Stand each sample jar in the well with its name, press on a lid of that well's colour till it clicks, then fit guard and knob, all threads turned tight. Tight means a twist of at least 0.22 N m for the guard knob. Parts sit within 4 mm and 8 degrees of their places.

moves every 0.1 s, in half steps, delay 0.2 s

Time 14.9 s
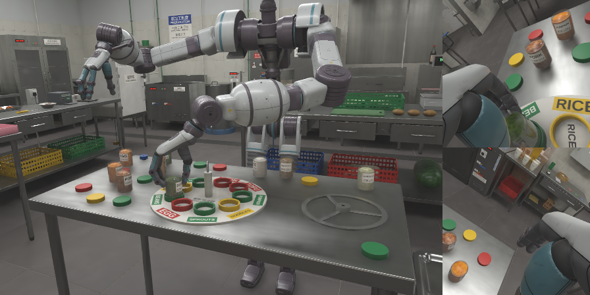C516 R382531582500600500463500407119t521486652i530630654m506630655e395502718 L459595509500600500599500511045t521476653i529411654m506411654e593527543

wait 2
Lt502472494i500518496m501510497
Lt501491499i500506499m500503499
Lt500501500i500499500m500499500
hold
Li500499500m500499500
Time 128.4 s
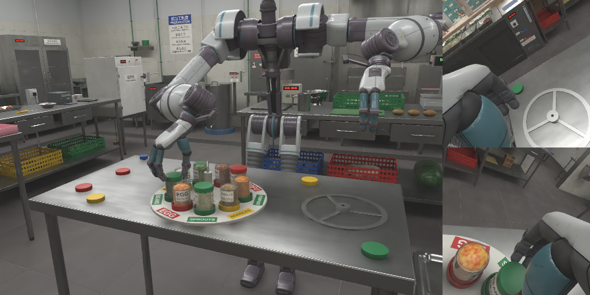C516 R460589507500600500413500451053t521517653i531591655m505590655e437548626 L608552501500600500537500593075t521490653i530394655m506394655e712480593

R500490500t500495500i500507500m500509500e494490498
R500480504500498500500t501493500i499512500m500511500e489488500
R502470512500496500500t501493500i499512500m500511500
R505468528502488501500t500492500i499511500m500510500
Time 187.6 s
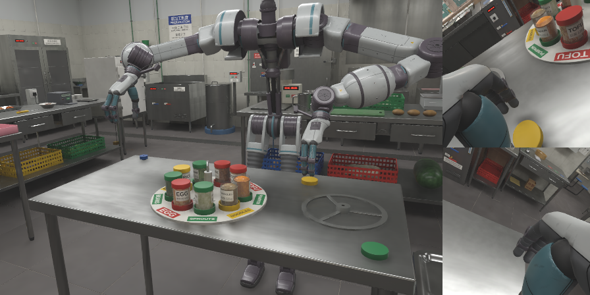C516 R402553582499600499440499420075t521510653i530606655m506605654e393490718 L577598542500600500538500593082t521493653i530391655m506390655e698507579

R494498504500500500500
hold
R500500500
L500502500t500498500i500502500m500502500
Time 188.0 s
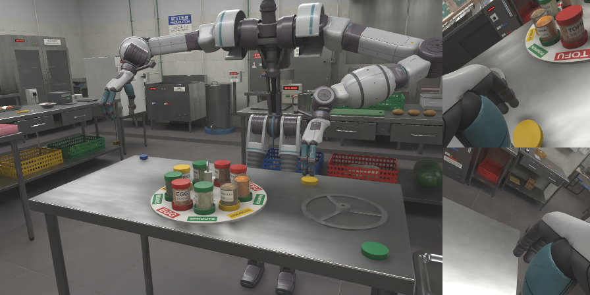C516 R400552585500600500441500419075t521510653i530606655m506605654e393486721 L577598542500600500538500593082t521493653i530391655m506390655e698507579

L500510500t500495500i500505500m500505500
L499520497
L500530496t500495500i500505500m500505500
L500536496i500502500m500501500
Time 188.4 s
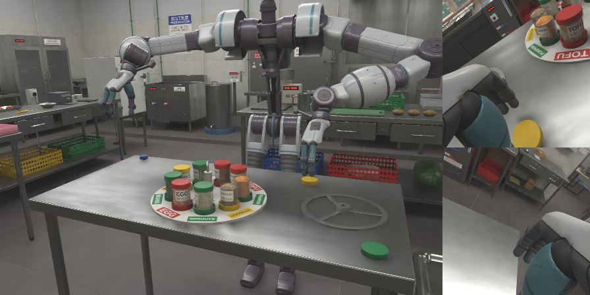C516 R400552586500600500441500420075t521510653i530606655m506605654e393486721 L577599542500600500538500593076t521490653i530394655m506394655e697508579

L499534497t501487499i500509499m500505499e490512493
L500530500t500499500i500501500m500502500
L500522500t500492500i500506500m500504500
L500514500t499505500i500497500m500499500
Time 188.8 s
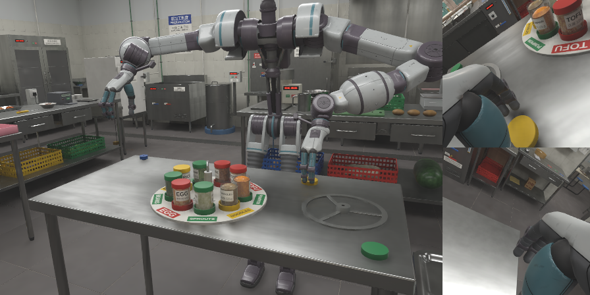C516 R400552586500600500441500420075t521510653i530606655m506605654e393486721 L577606541500600500538500593062t522482653i530400654m506398654e696511578

L500506500i500498500
L500504500t500506500
Lt500505500m500498500
Lt500504500
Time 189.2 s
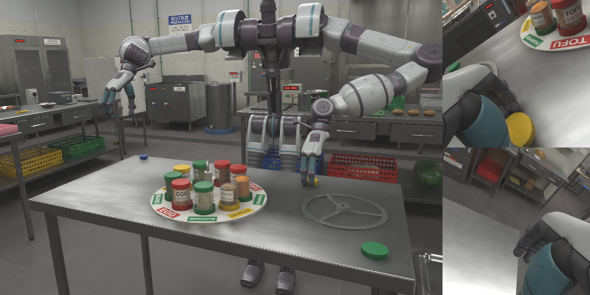C516 R400552586500600500441500420075t521510653i530606655m506605654e393486721 L577609541500600500538500593064t521483653i530399654m506399654e695512578

Lt500499500i500502500m500501500
Lt500494500i500505500m500504500
L500506500
Li500505500m500505500
Lt500495500i500505500m500504500
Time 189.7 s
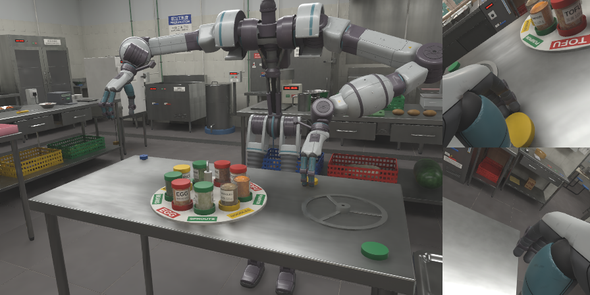C516 R400552586500600500441500420075t521510653i530606655m506605654e393486721 L576609541500600500538500593063t521485653i530402654m506401654e695512578

L503506499m500504500
Lt501495500i500505500m500504500
Li500505500m500504500
Lt500495500i500505500m500504500
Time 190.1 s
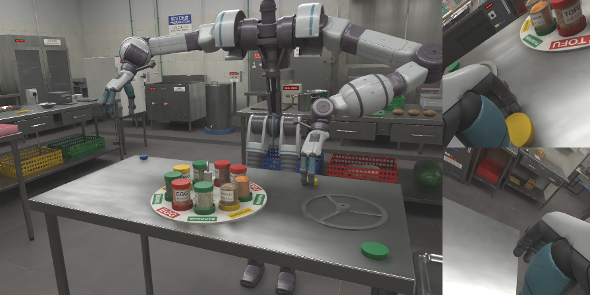C516 R400552586500600500441500420075t521510653i530606655m506605654e393486721 L576609541499600500538500593057t521482653i530405655m506406654e695512578

Lt500495500i500505500m500504500
Lt500499500i500505500m500499500
Li500505500
Lt500493500m500502500
Lt501479497i499512498m500507499
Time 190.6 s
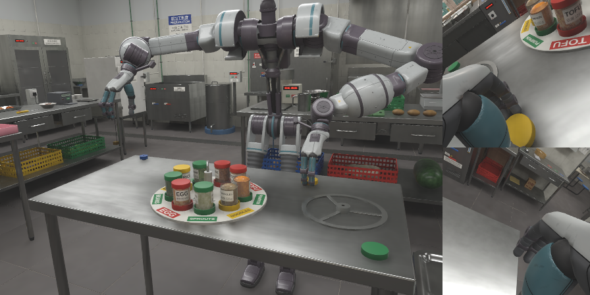C516 R400552586500600500441500420075t521510653i530606655m506605654e393486721 L577609541499600500538500593054t521482653i530408655m506407654e695512578

L502504501t503466493i499520495m500512497
L501498498t503463491i499522494m501512497
L495484496501498498500t503463491i500524494m501514497
L487468490500494500500m501514496
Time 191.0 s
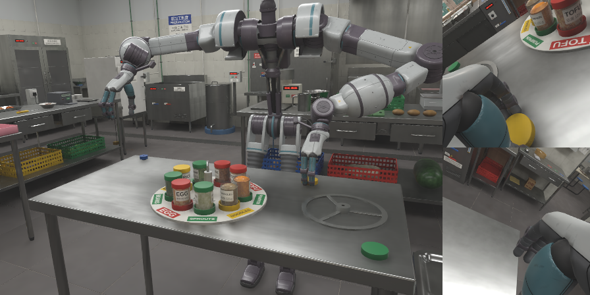C516 R400552586500600500441500420075t521510653i530606655m506605654e393486721 L577609541499600500538500593049t521479653i530409655m505409654e695512578

L467458475500488500500
L445456461501484498500
L426456449501478498500e429534443
L419458441498474499500e416536438
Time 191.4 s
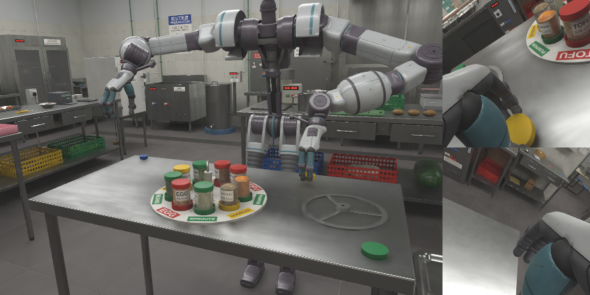C516 R400552586500600500441500420075t521510653i530606655m506605654e393486721 L570601536500600500530500595049t521479653i531410655m506410655e691514574

L414458437498474499500e408538437
L415460440500474500500e402538439
L415458440500472500500e396532443
L416456438498472499500e392524447
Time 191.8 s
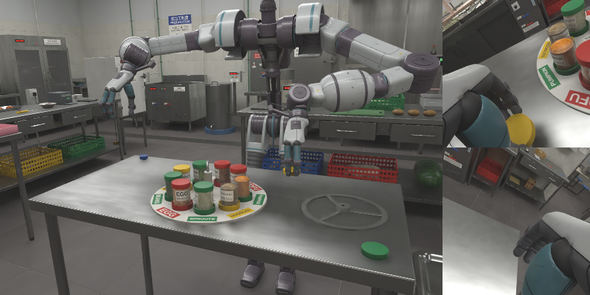C516 R400552586500600500441500420075t521510653i530606655m506605654e393486721 L553592523499600501512499599049t521479653i531410655m506410655e672521561

L416458438498474499500e389518450
L415464440498474499500e387516454
L414470437498472499500e383514459
L410474435498472499500e379510463
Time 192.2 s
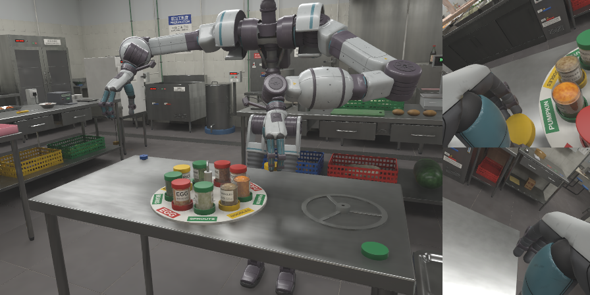C516 R400552586500600500441500420075t521510653i530606655m506605654e393486721 L535583511500600501492499600049t521479653i531410655m506410655e649526550

L410486435498472499500e375510471
L410498435498472499500e374510479
L414504437498472499500e378506485
L424512444498476499500e390504492
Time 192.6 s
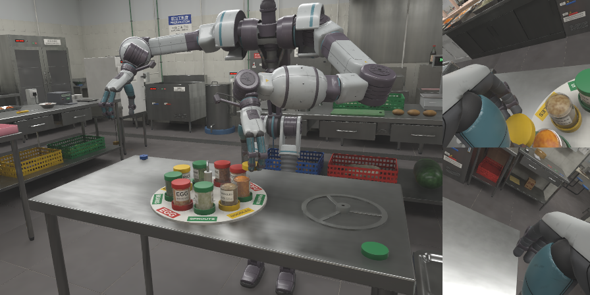C516 R400552586500600500441500420075t521510653i530606655m506605654e393486721 L516580497500600501471499596049t521479653i531410655m506410655e623528544

L444522459497482501500e419506500
L468524473497490501500
L488520488497496501500
hold
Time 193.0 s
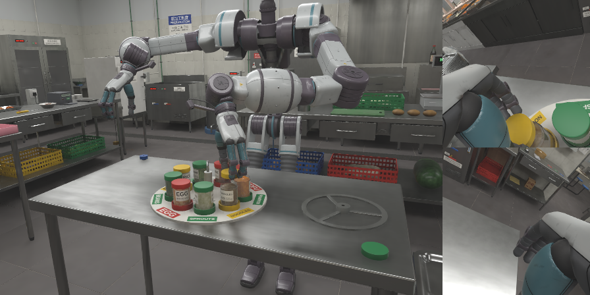C516 R399552585500600500441500420075t521510653i530606655m506605654e393486721 L503583488500600501458499591049t521479653i531410655m506410655e605528543

hold
hold
L501504503
L500508504
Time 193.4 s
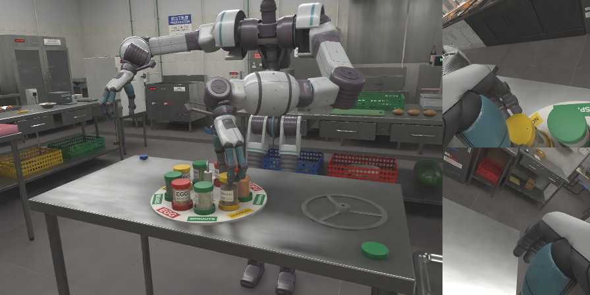C516 R400552586500600500441500420075t521510653i530606655m506605654e393486721 L503584488500600500458500591049t521479653i531410655m506410655e604529543

L500514504
L499516502
L500518500
L500518500
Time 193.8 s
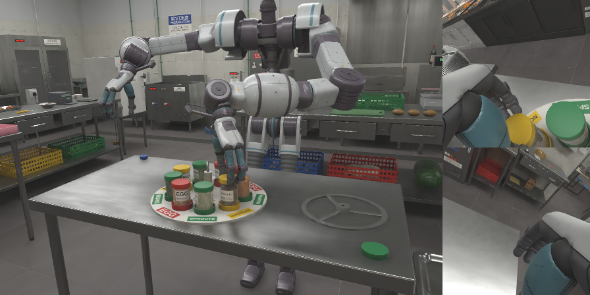C516 R400552586500600500441500420075t521510653i530606655m506605654e393486721 L503587488500600500458500591049t521479653i531410655m506410655e604530544

L500516500
L500510500
hold
hold
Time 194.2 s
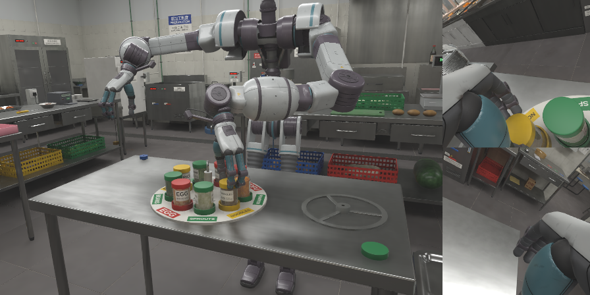C516 R400552586500600500441500420075t521510653i530606655m506605654e393486721 L503589488500600500458500591049t521479653i531410655m506410654e604531544

L500512500
L500520500
L500526500
L500532500
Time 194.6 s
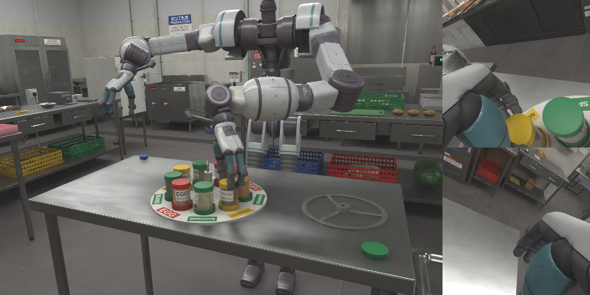C516 R400552586500600500441500420075t521510653i530606655m506605654e393486721 L503590488499600500458500591049t521479653i531410655m506410654e604532545

L500532500
L500534500501500498500
hold
L500530500
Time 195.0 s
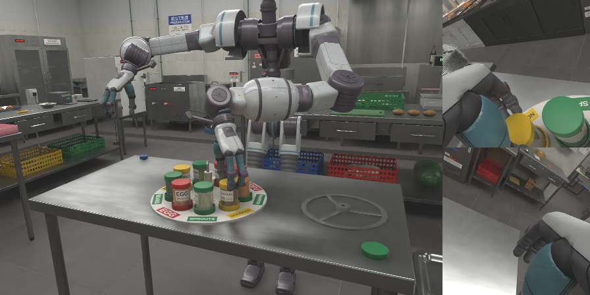C516 R400552586500600500441500420075t521510653i530606655m506605654e393486721 L503590488499600499458500591049t521479653i531411654m506410653e604532545

L502518501
L502504501e503496497
L500496500e502490494
L500488500
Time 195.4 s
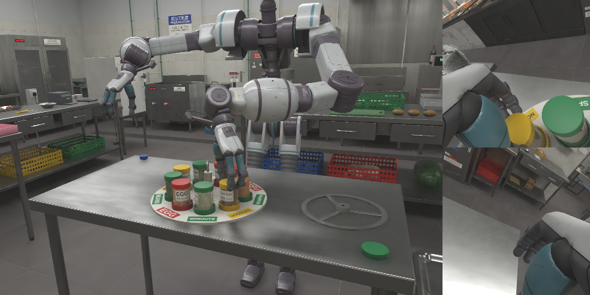C516 R400552586500600500441500420075t521510653i530606655m506605654e393486721 L503590488500600499458501591049t521479653i531411654m506410654e604532545

L500484500
L500484500
hold
hold
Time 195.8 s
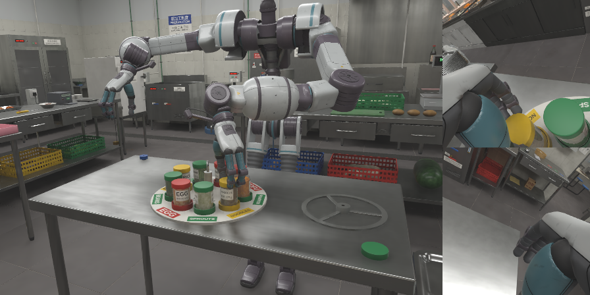C516 R400552586500600500441500420075t521510653i530606655m506605654e393486721 L503588488500600500458500591049t521479653i531410655m505410654e604531544

hold
L500500500
hold
Lt502471494i499517496m501510498
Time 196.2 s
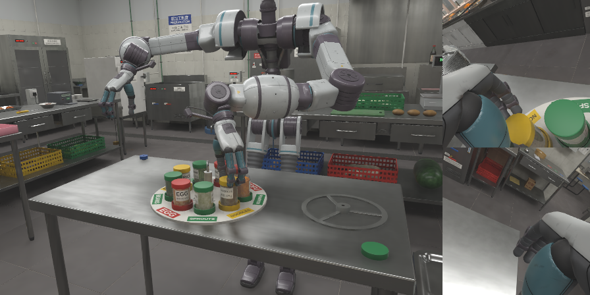C516 R400552585500600500441500420075t521510653i530606655m506605654e393486721 L503588488500600500458500591049t521479653i531410655m505410654e604530544

L499510502t501490499i499506499m500503499
L500518500t500501500i500499500m500500499
L500516500m500499500
L500508500i500499500
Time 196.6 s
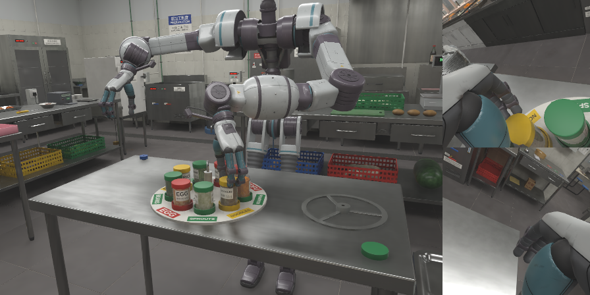C516 R400552586500600500441500420075t521510653i530606655m506605654e393486721 L503589488500600500458500591051t521481654i531409655m505409654e604531544

Lt500500499m500499500
L501500503t500502500i500497500m500497500
L502496501t500505500i500492500m500493500
L501490498t500507500i499488500m500490500
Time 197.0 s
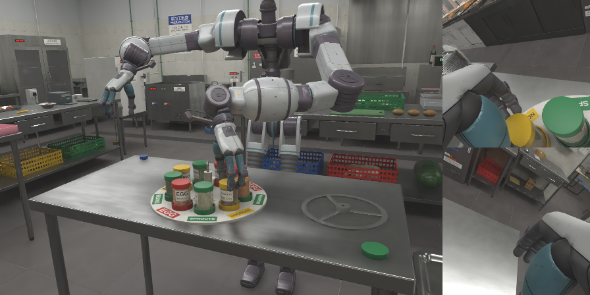C516 R400552586500600500441500420075t521510653i530606655m506605654e393486721 L503590488500600500458500591055t521483653i531408655m505407654e604531545

L501478498t500507500i499489500m500489500
L506466496500502500500t500508500i499490500m500489500
L522460485500506500500t500505500
L538462473500510500500e543472486
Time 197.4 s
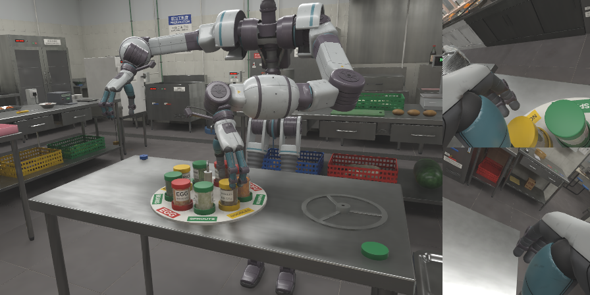C516 R400552586500600500441500420075t521510653i530606655m506605654e393486721 L504585488500600500458500591076t521491653i530394655m505395654e605530544

L561474454500516500500e566470487
L580490441500522500500e586474493
L592504433502526501500e593480501
L593508431502526501500e592480504
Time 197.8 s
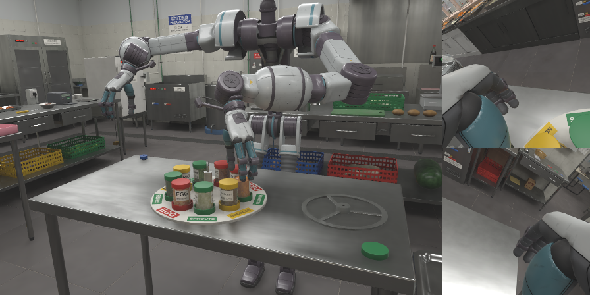C516 R400552586500600500441500420075t521510653i530606655m506605654e393486721 L515580479500600499469501595082t521493653i530391655m505391654e618524542

L591514430500526500500e587482509
L590520432500526500500e581484513
L591520430499526502500e576484515
L593520429499526502500e570484515
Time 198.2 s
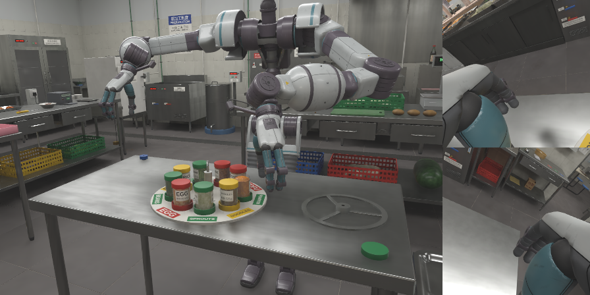C516 R400552586500600500441500420075t521510653i530606655m506605654e393486721 L534583465501600500488500599082t521493653i530391655m505391654e635520543

L594522432499526502500e561486515
L593522431499526502500e553488514
L592520428499524502500e545486513
L593524431499524502500e535488509
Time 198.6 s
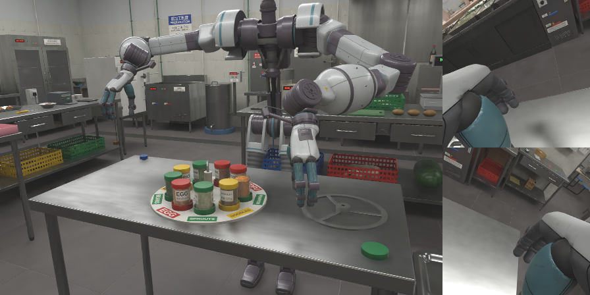C516 R400552586500600499441500420075t521510653i530606655m506605654e393486721 L553586450501600500507500600082t521493653i530391655m505391654e648517546

L592522428497526501500
L592520428497526501500
L587524433500524500500
L580526441500522500500
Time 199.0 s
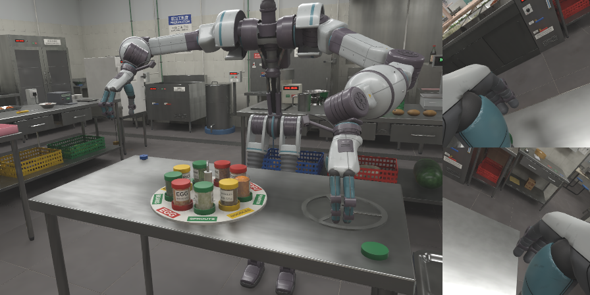C516 R400552586500600500441500420075t521510653i530606655m506605654e393486721 L573591435500600500525500597082t521493653i530391655m505391654e653515547

L556530456497516501500
L533532473497508501500
L514520488
hold
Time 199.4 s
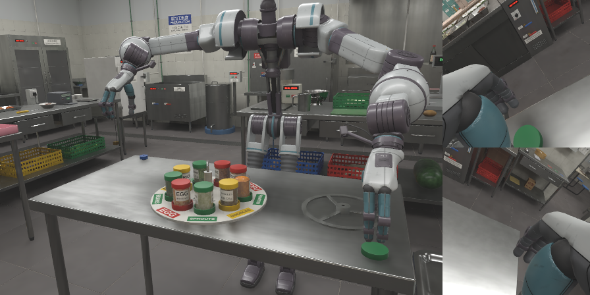C516 R400552586500600500441500420075t521510653i530606655m506605654e393486721 L585597426500600500537500593082t521493653i530391655m505391654e651516547

hold
hold
L501512503t500497500i500501500m500502500
L501524503t500494500i500504500m500505500
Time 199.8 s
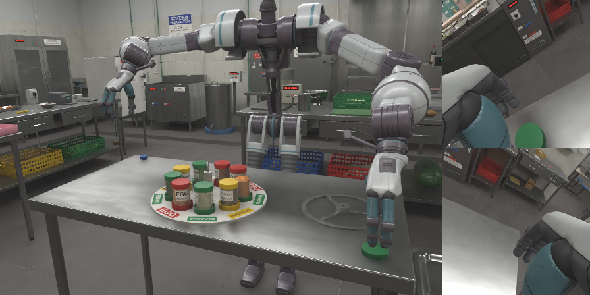C516 R400552586500600500441500420075t521510653i530606655m506605654e393486721 L586598425500600500537500593082t521493653i530391655m505391654e651516547

L501534503e492508499
L499536502t500495500i500504500m500505500
L500534500500502500500t500496500i500504500m500505500
L501534503t500496500i500504500m500505500
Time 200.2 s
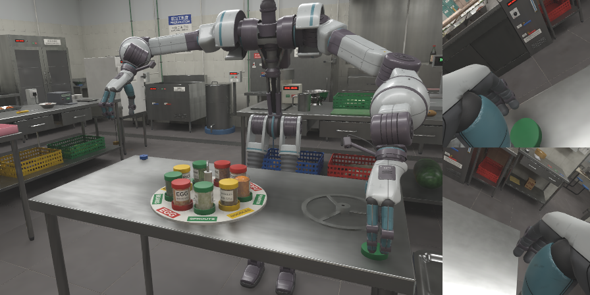C516 R400552586500600500441500420075t521510653i530606655m506605654e393486721 L586604426500600500537500593072t521488653i530395655m505396654e649518547

L502524501t500496500i500504500m500505500
L500518500t500496500i500505500m500505500
Lt500496500i500505500m500505500
Li500505500m500505500
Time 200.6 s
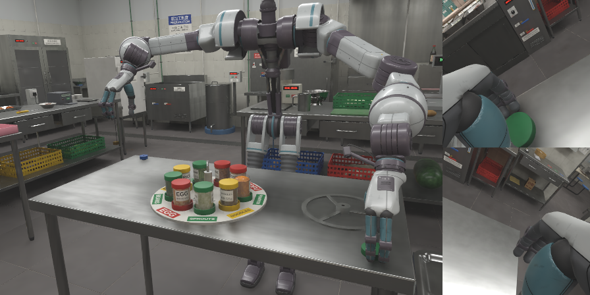C516 R400552586500600500441500420075t521510653i530606655m506605654e393486721 L586609426500600500538500593062t521484653i530400655m506402654e647521547

Lt500496500i500505500m500505500
Lt500495500i500506500m500505500
Li500506500m500505500
Lt500495500i500506500m500505500
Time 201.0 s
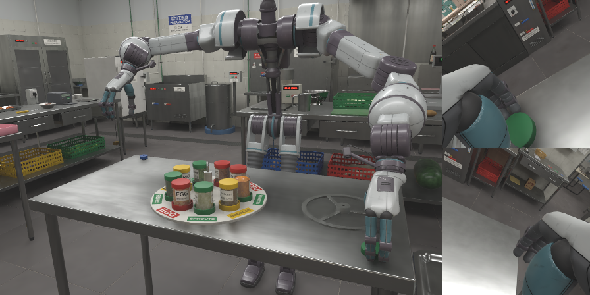C516 R400552586500600500441500420075t521510653i530606655m506605654e393486721 L586609426500600500538500593055t521482653i530406655m506408654e647521547

Lt501494499i500504499m500501499
Lt502480497i500512497m500505498
Lt503467493i500519495m501508497
Lt503463491i500522494m501510497
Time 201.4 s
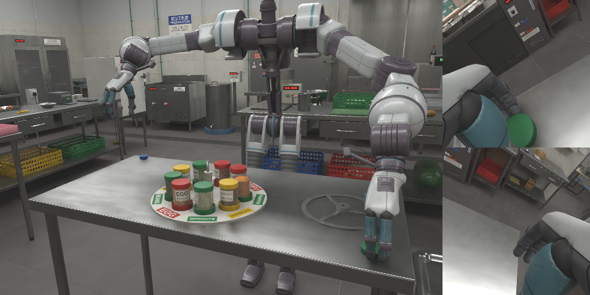C516 R400552586500600500441500420075t521510653i530606655m506605654e393486721 L586609426500600500537500593051t521482653i530409654m506411654e647521547

Lt503463491i499523494m501511497
L500500500m500512497
L500496500
L496482505500502500500
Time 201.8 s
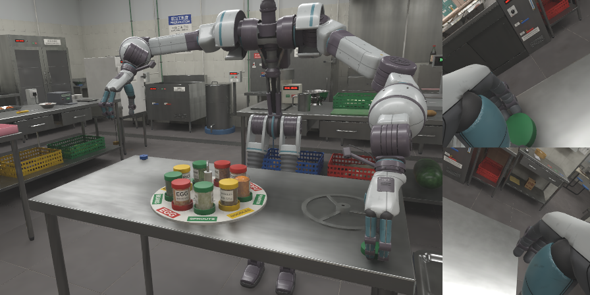C516 R400552586500600500441500420075t521510653i530606655m506605654e393486721 L586609426500600500538500593049t521480653i530410654m506411654e647521547

L488466512500506500500
L475454528500514500500
L460452548500524500500
L442456564500532500500e537480509
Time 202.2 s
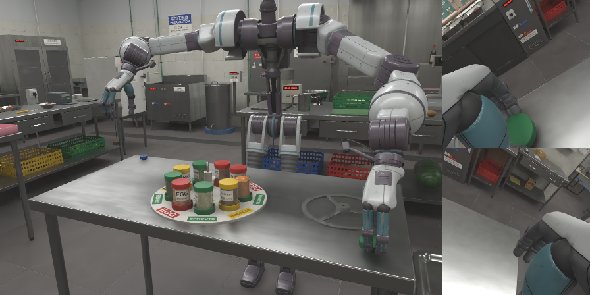C516 R400552585500600500441500420075t521510653i530606655m506605654e393486721 L583603429500600500542500591049t521480653i530410654m505411654e651518548

L434464572500536500500e532482507
L430472577502540501500
L430476577504540502500
L431474575502540501500
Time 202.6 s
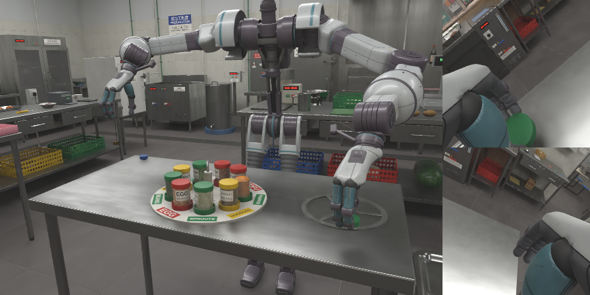C516 R400552586500600500441500420075t521510653i530606655m506605654e393486721 L570595443501600499563501577049t521480653i530410654m505411654e658515550

L433474576502540501500
L432476578503540499500e499494497
L430476577503540499500e492494494
L428476576502540501500e488496493
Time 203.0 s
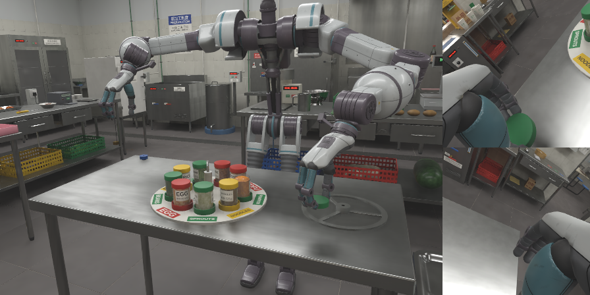C516 R400552586500600500441500420075t521510653i530606655m506605654e393486721 L556590459501600499583500556049t521480653i530410654m505411654e660515550

L428474576504540502500
L430476577504540502500
L431474575502540501500
L430476577502540501500
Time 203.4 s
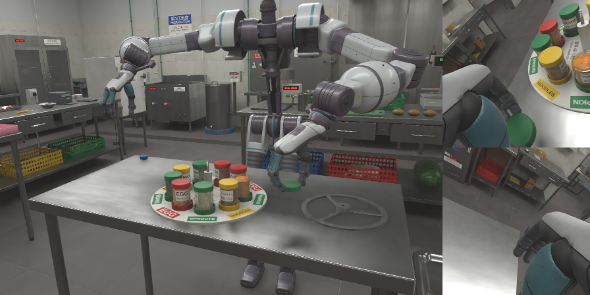C516 R400552586500600500441500420075t521510653i530606655m506605654e393486721 L542584475500600499595500530049t521480653i530410654m505411654e657514549

L430478577503540499500e466500483
L430486577503540499500e460502483
L429494574502538501500e454508485
L433502569502536501500e453512488
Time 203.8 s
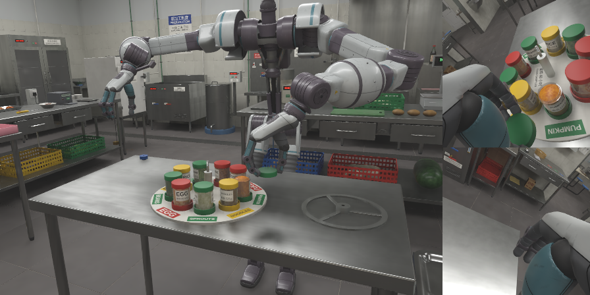C516 R400552586500600500441500420075t521510653i530606655m506605654e393486721 L527580491500600499600500502049t521480653i530410654m505411654e650515546

L441512566501534498500
L457522549501526498500
L472526529502516501500
L488518512
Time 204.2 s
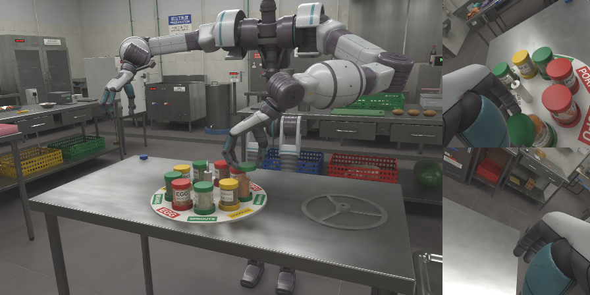C516 R400552586500600500441500420075t521510653i530606655m506605654e393486721 L515582504501600499598499478049t521480653i530410654m505411654e641518544

hold
hold
hold
L499504497
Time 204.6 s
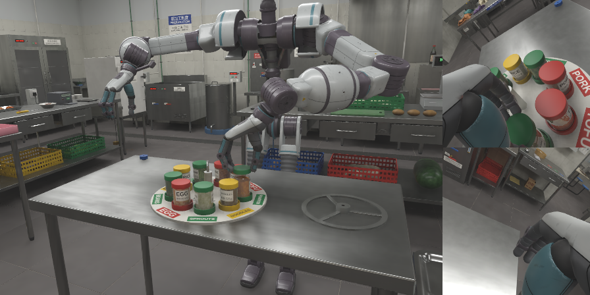C516 R400552586500600500441500420075t521510653i530606655m506605654e393486721 L514584506500600500597500476049t521480653i530410654m505411654e640520544

L500508496
L500512496
L502516496
L501516498
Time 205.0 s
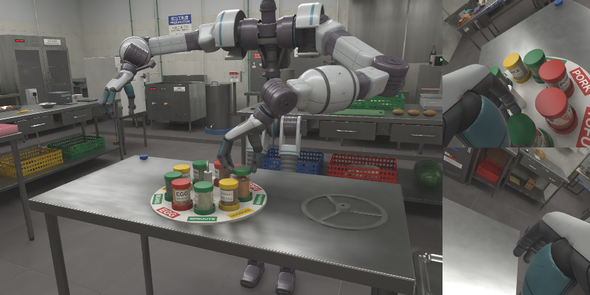C516 R400552586500600500441500420075t521510653i530606655m506605654e393486721 L514586505500600500597500476049t521480653i530410654m505411654e639520544

L500516500
L500512500
L500512500
hold
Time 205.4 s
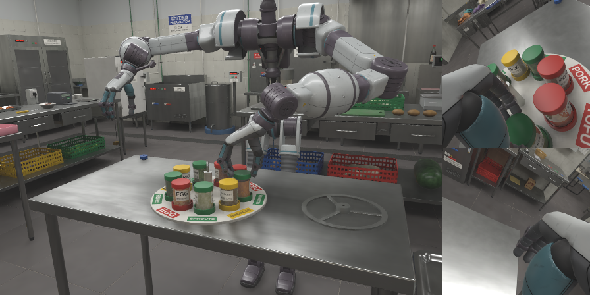C516 R400552586500600500441500420075t521510653i530606655m506605654e393486721 L514588505500600500597500476049t521480653i530410654m505411654e639522545

hold
hold
L501510498
L501520498
L503526499
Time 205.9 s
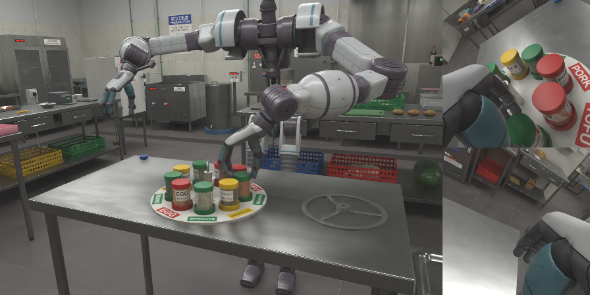C516 R400552586500600500441500420075t521510653i530606655m506605654e393486721 L514590505500600500597500476049t520480653i530410654m505411654e638522545

L503530499
L503532499
L503532499
L503532499
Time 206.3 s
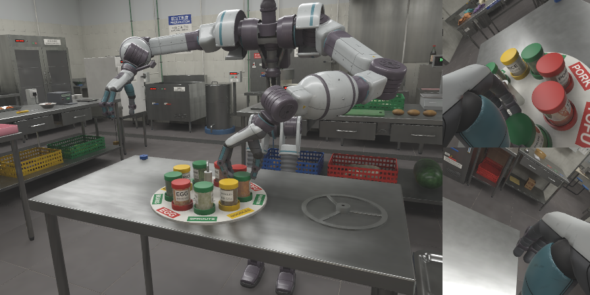C516 R400552586500600500441500420075t521510653i530606655m506605654e393486721 L513590505500600499597500476048t520480653i530410654m505412653e638523545

L503530499
L503520499
L503506499e503494497
R498498495 L503496499
L503488499
L503486499
